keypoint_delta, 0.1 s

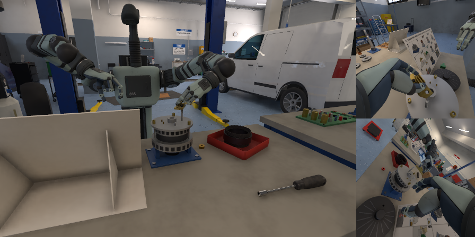R -245 143 655, 22 98 -3, 97 -22 -11, 53, tips 13 7 104, 20 72 105, 6 72 106, -8 34 55. L 9 151 625, -66 70 26, 37 1 93, 14, tips 12 -22 104, 12 -59 105, 5 -38 53, -8 -36 47. Base. Camera 384, 0 33 95, 100 -1 0

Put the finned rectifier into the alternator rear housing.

R500500500496501500504499499t500500500i500500500m500500500r500500499 L493501494507499506512500534t501484495i502515496m500500500r500500500 B500500500
